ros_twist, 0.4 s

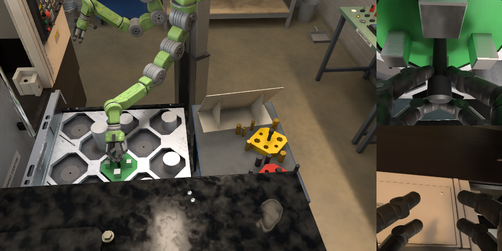R 511 -400 215, 48 -17 -86, 34 94 0, 41, tips 18 -28 146, 18 29 146, -18 28 146, -18 -28 146. L 686 515 66, 31 55 -77, -87 50 1, 10, tips 18 13 145, 18 -13 145, -18 -4 142, -18 5 142. Base. Camera 928 1448 1302, -40 -55 -73, -83 56 2

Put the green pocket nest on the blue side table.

right_twist: {linear: {x: 0.000, y: 0.000, z: 0.000}, angular: {x: 0.00, y: 0.00, z: 0.00}}
right_gripper: {position: 0.041}
right_thumb: {thumb_x: 0.000, thumb_y: 0.000, thumb_z: 0.000}
right_index: {index_x: 0.000, index_y: 0.000, index_z: 0.000}
right_middle: {middle_x: 0.000, middle_y: 0.000, middle_z: 0.000}
right_ring: {ring_x: 0.000, ring_y: 0.000, ring_z: 0.000}
left_twist: {linear: {x: -0.001, y: -0.001, z: 0.126}, angular: {x: 0.00, y: 0.00, z: 0.00}}
left_gripper: {position: 0.000}
left_thumb: {thumb_x: 0.000, thumb_y: 0.000, thumb_z: 0.000}
left_index: {index_x: 0.000, index_y: 0.000, index_z: 0.000}
left_middle: {middle_x: 0.000, middle_y: 0.000, middle_z: 0.000}
left_ring: {ring_x: 0.000, ring_y: 0.000, ring_z: 0.000}
cmd_vel: {linear: {x: 0.000, y: 0.000}, angular: {z: 0.000}}
